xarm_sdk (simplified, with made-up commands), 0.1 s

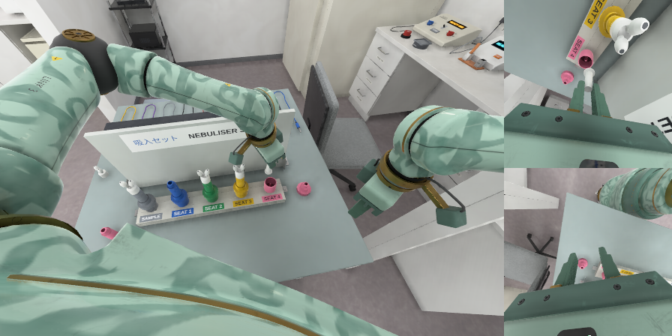R 353 -142 230, 1 0 -100, -87 50 0, 40. L 439 90 177, 20 -16 -97, 65 76 1, 14. Base. Head 20 55. Camera 111 25 617, 54 20 -82, 34 -94 0
right.set_servo_cartesian([353.3, -141.6, 230.5, -179.8, 0.3, -119.9])
right.set_gripper_position(310)
left.set_servo_cartesian([439.4, 90.0, 176.9, 179.6, 14.7, 139.6])
left.set_gripper_position(109)
base.move(0.0, 0.0, 0.0)
head.move(20.0, 55.0)

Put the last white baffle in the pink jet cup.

right.set_servo_cartesian([353.3, -141.7, 230.4, -179.8, 0.3, -119.9])
left.set_servo_cartesian([441.3, 74.7, 138.6, 179.4, 15.0, 140.5])
left.set_gripper_position(86)
base.move(-0.2, 0.1, 0.0)
